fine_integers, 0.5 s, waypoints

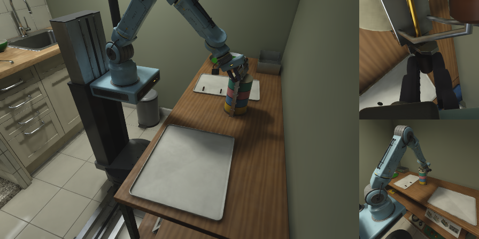R 667 -22 226, 56 -9 -82, 81 -14 57, 14. Camera 725 -915 659, -27 74 -61, 94 34 0
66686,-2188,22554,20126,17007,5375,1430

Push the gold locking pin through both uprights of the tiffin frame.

66752,-1914,22708,21544,18442,3451,0
